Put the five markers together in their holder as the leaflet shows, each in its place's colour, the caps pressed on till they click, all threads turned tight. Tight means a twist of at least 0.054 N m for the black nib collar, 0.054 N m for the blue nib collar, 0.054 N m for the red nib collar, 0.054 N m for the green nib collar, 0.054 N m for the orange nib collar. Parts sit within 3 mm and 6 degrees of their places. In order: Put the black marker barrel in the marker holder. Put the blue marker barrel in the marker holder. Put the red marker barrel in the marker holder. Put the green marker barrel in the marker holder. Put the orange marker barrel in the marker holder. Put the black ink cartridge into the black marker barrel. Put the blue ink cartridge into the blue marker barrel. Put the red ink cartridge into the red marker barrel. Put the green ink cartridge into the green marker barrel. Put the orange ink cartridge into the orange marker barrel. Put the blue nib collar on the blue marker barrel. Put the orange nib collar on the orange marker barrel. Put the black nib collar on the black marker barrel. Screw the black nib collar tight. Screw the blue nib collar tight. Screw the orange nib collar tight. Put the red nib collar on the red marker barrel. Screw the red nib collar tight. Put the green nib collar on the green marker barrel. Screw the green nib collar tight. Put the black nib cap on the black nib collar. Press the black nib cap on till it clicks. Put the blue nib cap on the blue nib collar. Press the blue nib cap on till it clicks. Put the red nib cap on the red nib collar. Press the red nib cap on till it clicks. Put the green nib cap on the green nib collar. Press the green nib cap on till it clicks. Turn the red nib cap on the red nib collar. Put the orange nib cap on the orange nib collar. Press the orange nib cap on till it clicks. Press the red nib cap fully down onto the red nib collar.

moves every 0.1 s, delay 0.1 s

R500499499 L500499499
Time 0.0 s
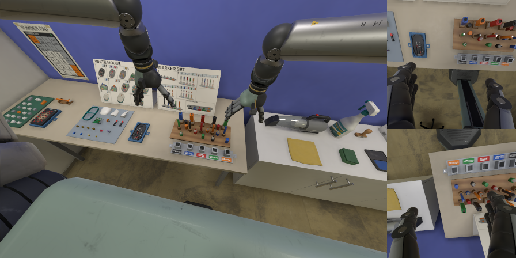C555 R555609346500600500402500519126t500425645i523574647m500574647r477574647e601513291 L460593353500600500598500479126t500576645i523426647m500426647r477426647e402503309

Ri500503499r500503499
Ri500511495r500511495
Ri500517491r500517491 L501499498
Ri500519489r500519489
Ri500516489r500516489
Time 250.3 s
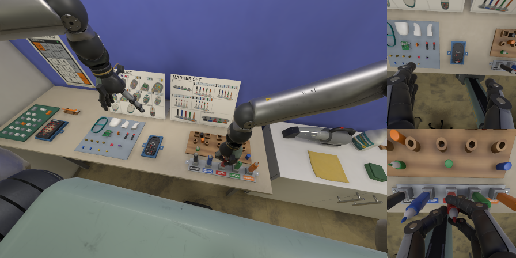C555 R538647311500600499599500483017t500485643i523498643m500520647r477498643e596528301 L429594347500600500598500479126t500576645i523426647m500426647r477426647e380513293

R501499499501553500500
R501500499500553500500
R501500499500553500500e507509499
R501500498500552500500
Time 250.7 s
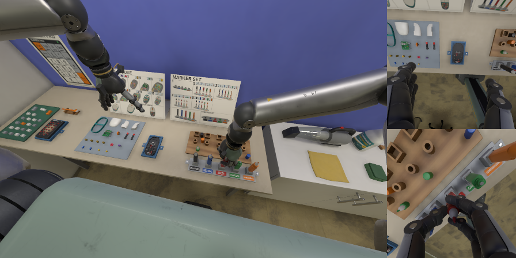C555 R538647312500600500557500418017t500485643i523498643m500520647r477498643e598533300 L429594347500600500598500479126t500576645i523426647m500426647r477426647e379513293

R501499499500552500500
R501499499501552500500
R501500499501554500500t500511496m500483494e503509500
R501500499500552500500
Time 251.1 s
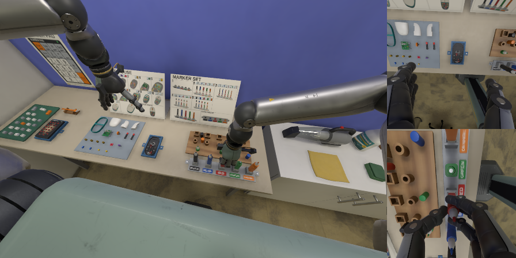C555 R538647312500600500473500404017t500485644i523498643m500520647r477498643e601538300 L429594347500600500598500479126t500576645i523426647m500426647r477426647e379513293

R501500499500553500500
R501500498500553500500e502510499
R501500498501552500500
R501499499501552499500
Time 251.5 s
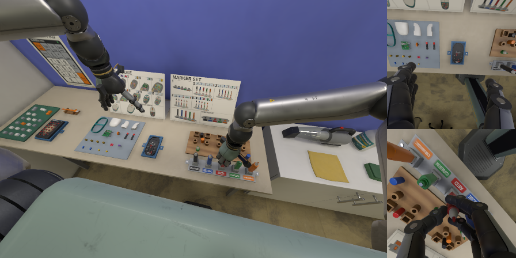C555 R538647312499600499418499443017t500485644i523498643m500520647r477498643e603541300 L429594347500600500598500479126t500576645i523426647m500426647r477426647e379513293

R501499499500553500500e503508499
R501500498500553500500
R501500498500553500500
R501500499500553500500e497497501
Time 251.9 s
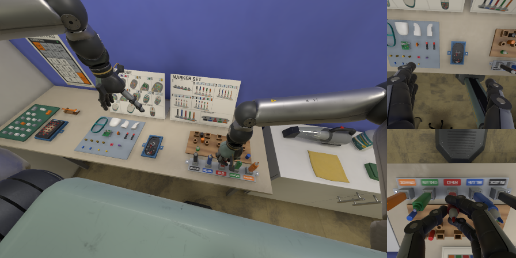C555 R538647311499600500402499518017t500485644i523498643m500520647r477498643e604544299 L429594347500600500598500479126t500576645i523426647m500426647r477426647e379513293

R501500499500551499500
R500499499500538499500e497498502
R500499498500526500500
R501500499501520500500
